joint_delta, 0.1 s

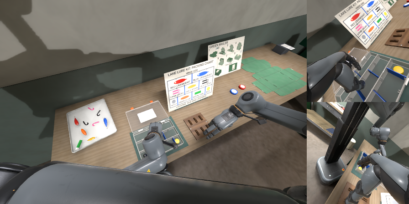R joints 33 83 -66 92 -54 73 59, 376 -299 155, -6 5 -100, -50 86 7, 96, tips 17 -13 122, 29 105 124, 6 107 125, -13 40 66. L joints -12 18 -61 117 -36 -77 69, 350 2 100, 4 -7 -100, -99 -11 -4, 19, tips 17 -21 124, 26 -71 125, 6 -44 75, -13 -40 66. Torso joints 804. Base. Head 6 54. Camera 122 8 729, 58 6 -81, 10 -99 0

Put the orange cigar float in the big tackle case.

R501501500502500500501500t500500500i501502499m500500500r500500500 L485578582587660506410499t500500500i500500500m500500500r500500500 T499 B500500500
